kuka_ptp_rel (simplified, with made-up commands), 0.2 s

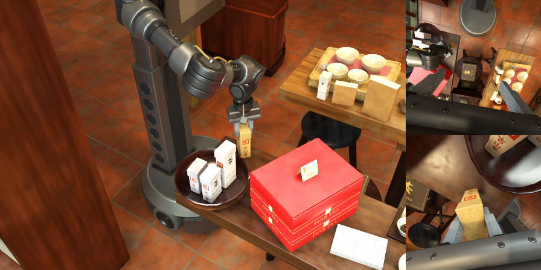R joints 81 22 -116 110 -65 -17 40, 421 -165 109, 0 1 -100, -70 -71 0, 37. L joints 160 2 -122 103 -40 62 -159, 386 23 610, 0 0 -100, 0 100 0, 110. Torso joints 816. Camera 1010 -1127 1187, -45 56 -69, 82 57 -7

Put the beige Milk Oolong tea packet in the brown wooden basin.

R: GRIP(35.9)
